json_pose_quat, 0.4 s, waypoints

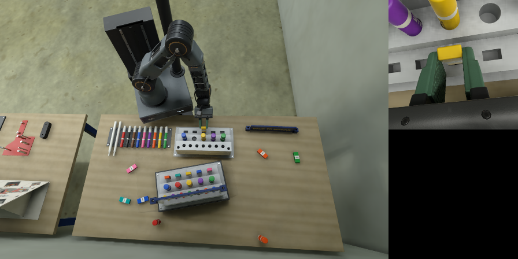R 300 223 941, 71 -21 -67, -29 -96 -1, 23. Base. Camera 713 121 1934, -38 4 -92, 26 96 -6
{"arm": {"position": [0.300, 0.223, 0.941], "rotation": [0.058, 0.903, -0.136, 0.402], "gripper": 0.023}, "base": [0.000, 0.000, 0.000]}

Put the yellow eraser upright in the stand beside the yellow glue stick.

{"arm": {"position": [0.301, 0.223, 0.925], "gripper": 0.000}}
